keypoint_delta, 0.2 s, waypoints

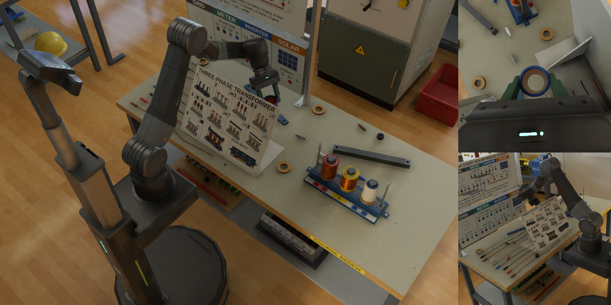R 100 1264 1294, 24 86 -44, -88 0 -48, 59. Base. Camera 1437, -4 77 63, 100 5 0

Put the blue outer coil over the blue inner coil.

R542493464490501498514501508
